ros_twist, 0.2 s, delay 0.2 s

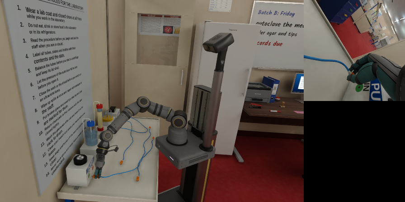R 615 38 57, 21 -5 -98, 47 88 5, 7, tips 12 29 105, 20 47 106, 5 50 106. Base. Camera 804 912 813, -47 -82 -34, -87 48 5

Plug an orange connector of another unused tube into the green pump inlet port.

twist: {linear: {x: 0.028, y: -0.029, z: 0.001}, angular: {x: 0.00, y: 0.00, z: 0.00}}
gripper: {position: 0.000}
thumb: {thumb_x: 0.000, thumb_y: 0.000, thumb_z: 0.000}
index: {index_x: 0.000, index_y: 0.000, index_z: 0.000}
middle: {middle_x: 0.000, middle_y: 0.000, middle_z: 0.000}
cmd_vel: {linear: {x: 0.000, y: 0.000}, angular: {z: 0.00}}
